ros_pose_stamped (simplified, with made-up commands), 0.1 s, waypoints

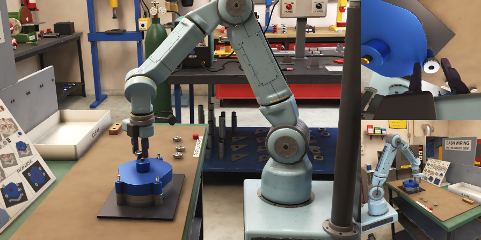R 466 82 105, 1 0 -100, 72 -69 0, 37. Base. Camera 203 1221 563, 13 -95 -30, -99 -13 -3
pose: {position: {x: 0.4661, y: 0.0819, z: 0.1047}, orientation: {x: -0.920, y: -0.393, z: -0.005, w: 0.000}}
gripper: {position: 0.0372}
base: {forward: 0.0000, left: 0.0000, turn_left: 0.000}

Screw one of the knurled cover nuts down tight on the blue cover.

pose: {position: {x: 0.4638, y: 0.0780, z: 0.1046}, orientation: {x: -0.863, y: -0.505, z: -0.003, w: -0.003}}
base: {forward: 0.0000, left: -0.0006, turn_left: 0.000}
